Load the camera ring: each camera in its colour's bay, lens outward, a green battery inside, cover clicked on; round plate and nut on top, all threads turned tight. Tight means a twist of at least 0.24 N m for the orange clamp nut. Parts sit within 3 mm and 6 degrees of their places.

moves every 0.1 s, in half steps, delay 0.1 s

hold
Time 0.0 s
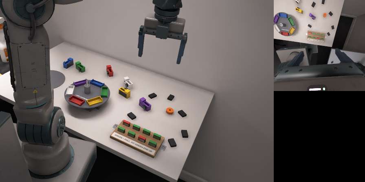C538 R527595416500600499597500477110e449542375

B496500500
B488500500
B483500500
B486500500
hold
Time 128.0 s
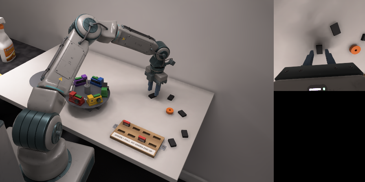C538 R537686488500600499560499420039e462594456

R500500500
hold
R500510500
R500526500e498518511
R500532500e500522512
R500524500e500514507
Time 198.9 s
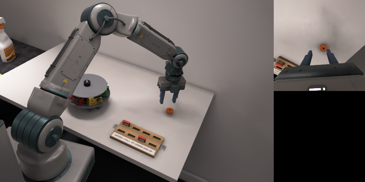C538 R555681460500600499595501530050e482579437

R509526501501480498500
hold
hold
hold
hold
R500512500
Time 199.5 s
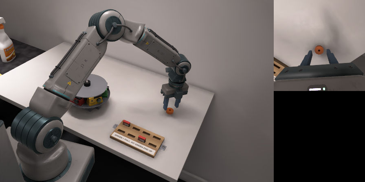C538 R556684460501600499592500539050e484580437

R500524500
R498528499
R501522498
R501516498
R500512500
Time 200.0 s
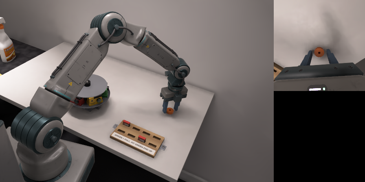C538 R556690460500600499592500539050e485582438

hold
hold
R500500500500500500475
hold
hold
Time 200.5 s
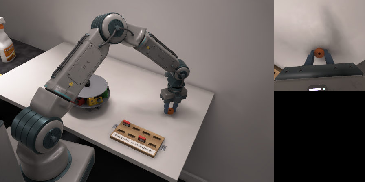C538 R556690460500600499592500539034e485583438

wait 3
R496484500
R487466501500496500500
R463450502500476500500e463460488
R437448502498454499500
R407446505498436499500
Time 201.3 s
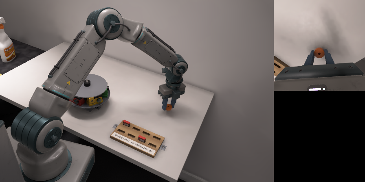C538 R547681461501600499582500557034e479575435

R388446505500428500500
R378448505500424500500
R375452506499424502500
R374454508499424502500
R374456508499424502500e436448440
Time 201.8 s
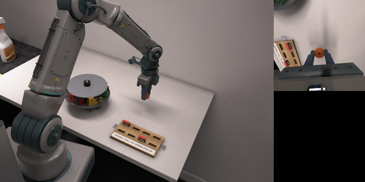C538 R516668463501600500529500596034e462557422

R373454507499424502500
R373456507499424502500
R375454506500424500500
R375456506500424500500
R373456507499424502500
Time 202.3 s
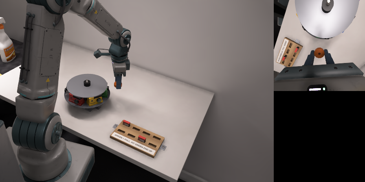C538 R487658465501600500469500595034e448547405

R375462506499424502500
R390472506499424502500
R407484505499426502500
R436500504499442502500
R463510502500462500500
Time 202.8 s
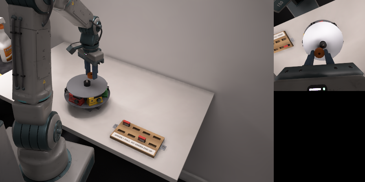C538 R461653467501600499417501556034e443544396

R483514501502482501500
R493510500
hold
R502502501500500500500
hold
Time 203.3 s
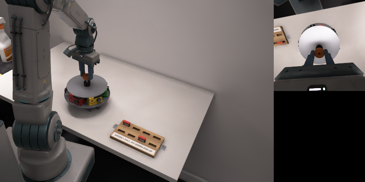C538 R459654467500600500414500552034e443544397

hold
hold
R499502497
R499506497
R498508499498500499500
R498508499
